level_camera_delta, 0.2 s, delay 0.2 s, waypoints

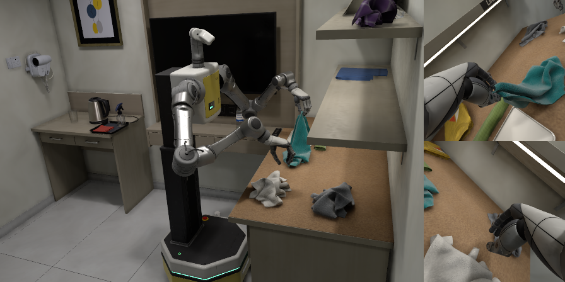R 281 734 1572, 17 99 0, 98 -17 -4, 22, tips 15 32 134, 25 70 135, 7 70 136, -11 70 131. L 488 679 2107, 8 99 -11, -62 14 77, 3, tips 18 -48 134, 25 -70 135, 7 -63 137, -11 -60 132. Base. Camera 887, -2 36 93, 100 7 0

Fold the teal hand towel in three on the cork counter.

R500500500500500500499t500501500i500501500m500501500 L507519525498501498498t501486495i500507498m500508497 B500500500
